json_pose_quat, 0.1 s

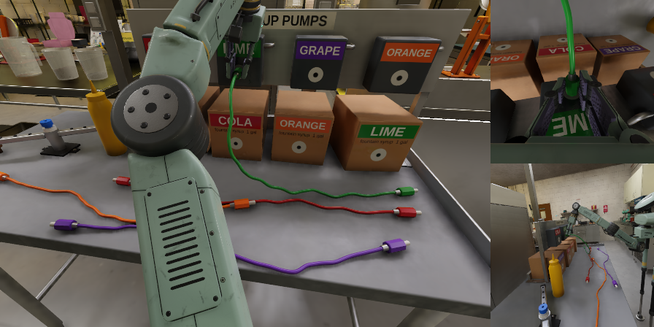R 838 196 295, 35 22 -91, -8 98 20, 24. Camera 241 22 429, 79 20 -57, 25 -97 0
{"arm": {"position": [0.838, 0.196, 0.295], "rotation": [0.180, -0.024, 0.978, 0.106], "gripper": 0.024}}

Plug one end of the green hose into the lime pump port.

{"arm": {"position": [0.836, 0.196, 0.295], "rotation": [0.180, -0.026, 0.977, 0.108], "gripper": 0.000}}
